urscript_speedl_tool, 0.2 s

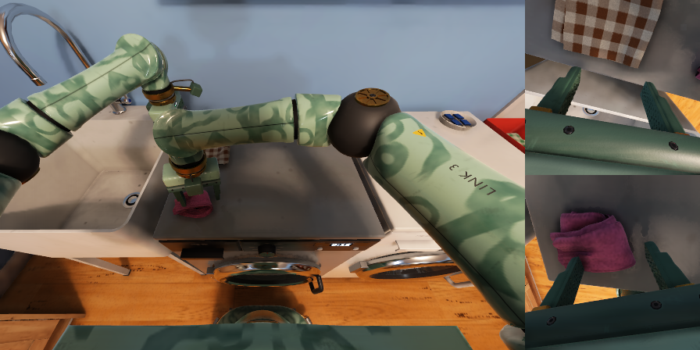R -163 400 239, -10 99 -4, 95 11 29, 75. L -246 348 425, 2 100 3, 6 3 -100, 74. Base. Head 0 52. Camera 1297, 0 78 62, 100 0 0

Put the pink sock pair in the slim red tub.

speedl(in_tool([-0.002, 0.005, 0.053, 0.00, 0.00, 0.00]), a=5) # right
rq_move(82) # right
speedl(in_tool([0.000, 0.000, 0.000, 0.00, 0.00, 0.00]), a=5) # left
rq_move(85) # left
set_base([0.000, 0.000, 0.00])
set_head([0.00, 0.00])
